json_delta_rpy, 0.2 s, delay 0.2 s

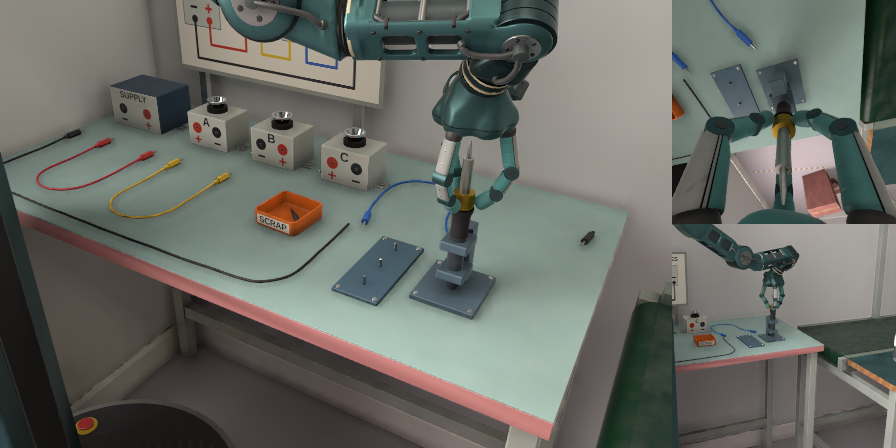R 578 -130 954, 0 0 -100, 14 -99 0, 27, tips 0 -22 152, 18 11 152, -19 11 152. Camera 329 -806 1320, 11 86 -51, 99 -12 2

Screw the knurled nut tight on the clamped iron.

{"arm": {"position": {"x": 0.5, "y": -0.6, "z": -0.2}, "rotation": {"roll": -0.1, "pitch": 0.1, "yaw": -18.8}, "grip": 0.14, "thumb": {"thumb_x": 0.0, "thumb_y": 3.7, "thumb_z": -1.1}, "index": {"index_x": -2.6, "index_y": -1.6, "index_z": -2.7}, "middle": {"middle_x": 2.8, "middle_y": -2.0, "middle_z": -2.6}}}
